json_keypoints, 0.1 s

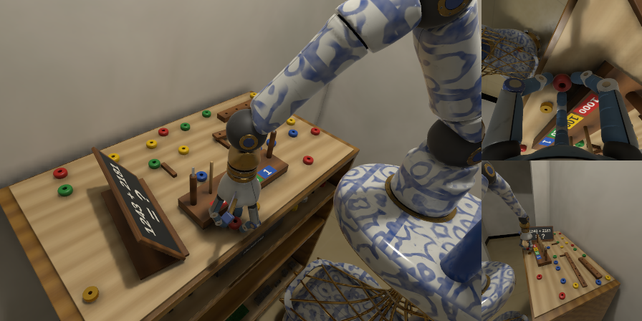R 329 349 28, 0 -1 -100, 100 1 0, 33, tips 0 -24 146, 22 13 146, -21 12 146. Base. Camera 54 682 570, 49 -58 -64, -70 -70 10
{"arm": {"points": [329.1, 349.6, 147.7, 302.4, 348.6, 27.7, 355.8, 348.9, 27.7], "thumb": [0.0, -24.5, 146.1], "index": [21.8, 12.6, 146.3], "middle": [-21.0, 12.3, 146.4]}, "base": [0.0, 0.0, 0.000]}

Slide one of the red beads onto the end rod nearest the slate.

{"arm": {"points": [329.1, 349.5, 145.9, 306.4, 348.8, 25.8, 352.0, 349.1, 25.9], "thumb": [0.0, -20.5, 146.1], "index": [17.8, 10.6, 146.3], "middle": [-17.0, 10.3, 146.4]}, "base": [-0.2, -0.1, 0.000]}
